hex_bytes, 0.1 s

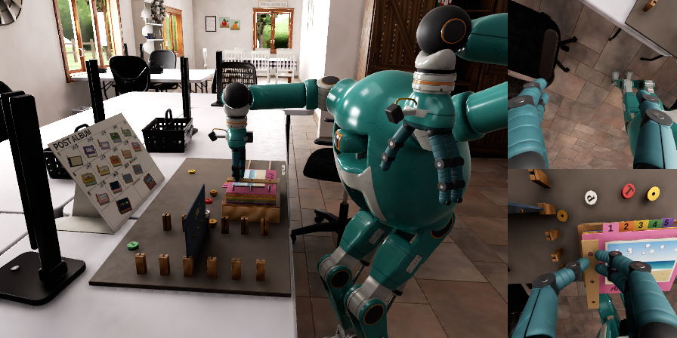R -44 383 960, 1 100 -1, 7 1 100, 7, tips 0 -13 144, 12 12 145, -12 11 146. L 282 222 555, 0 100 0, -35 0 94, 126, tips 0 75 145, 12 -74 147, -12 -74 147. Base. Camera 1275, 0 35 94, 100 -1 0

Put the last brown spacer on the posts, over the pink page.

8057F9816800800800FFF800800800800800800800800800800800800800800800000800800800800800800800800800800800800
